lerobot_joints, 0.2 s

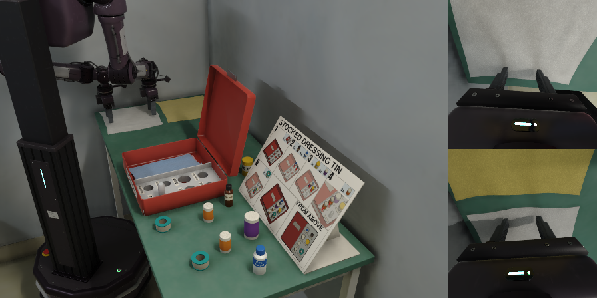R joints 2 0 -12 74 -2 -76 63, 441 -150 25, 0 -1 -100, -75 -66 1, 60. L joints -5 6 -43 84 -3 -76 -3, 311 3 24, 0 0 -100, -76 -65 0, 60. Torso joints 920. Base. Camera -1177 -1014 868, 82 26 -51, 30 -96 0
{"right_j1.pos": 2.4, "right_j2.pos": 0.4, "right_j3.pos": -12.2, "right_j4.pos": 73.9, "right_j5.pos": -2.3, "right_j6.pos": -76.2, "right_j7.pos": 63.4, "right_grip.pos": 54, "left_j1.pos": -4.7, "left_j2.pos": 5.8, "left_j3.pos": -43.1, "left_j4.pos": 83.5, "left_j5.pos": -3.3, "left_j6.pos": -75.9, "left_j7.pos": -2.5, "left_grip.pos": 55, "t1.pos": 919.5, "forward.pos": 0.0, "left.pos": 0.0, "turn_left.pos": 0.0}

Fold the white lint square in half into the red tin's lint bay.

{"right_j1.pos": 2.7, "right_j2.pos": 0.3, "right_j3.pos": -12.2, "right_j4.pos": 72.4, "right_j5.pos": -2.3, "right_j6.pos": -75.0, "right_j7.pos": 63.3, "right_grip.pos": 54, "left_j1.pos": -4.5, "left_j2.pos": 5.7, "left_j3.pos": -43.2, "left_j4.pos": 82.5, "left_j5.pos": -3.3, "left_j6.pos": -75.1, "left_j7.pos": -2.5, "left_grip.pos": 55, "t1.pos": 919.5, "forward.pos": -0.1, "left.pos": 0.1, "turn_left.pos": 0.0}
